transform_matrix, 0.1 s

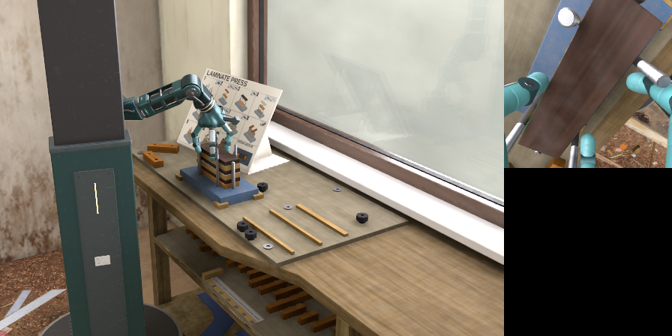R -9 -398 151, 0 -1 -100, -29 96 -1, 90, tips 0 -54 153, 46 27 152, -46 27 152. Base. Camera -2057 69 926, 89 -26 -37, -28 -96 0
matrix: -0.957 -0.289 0.000 -0.009 -0.289 0.957 -0.006 -0.398 0.002 -0.005 -1.000 0.151; gripper: 0.090; thumb: 0.000 -0.054 0.153; index: 0.046 0.027 0.152; middle: -0.046 0.027 0.152
base: 0.000 0.000 0.000

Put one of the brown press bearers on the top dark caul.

matrix: -0.957 -0.289 0.000 -0.009 -0.289 0.957 -0.006 -0.398 0.002 -0.005 -1.000 0.155; gripper: 0.091; thumb: 0.000 -0.053 0.152; index: 0.047 0.027 0.152
